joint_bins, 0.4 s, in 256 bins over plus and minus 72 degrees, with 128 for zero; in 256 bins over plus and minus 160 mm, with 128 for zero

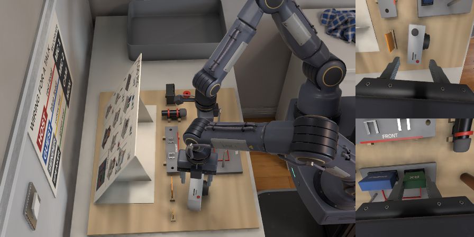R joints -9 40 5 103 -33 46 38, 459 -120 79, 0 0 -100, 0 -100 0, 45. L joints -5 40 12 90 -31 60 -67, 504 124 137, 0 0 -100, -98 17 0, 66. Torso joints 513. Base. Camera 596 826 1263, -3 -64 -77, -100 5 0

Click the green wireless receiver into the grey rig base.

130 132 129 128 124 125 131 81 128 128 128 128 128 128 128 154 127 128 128 128
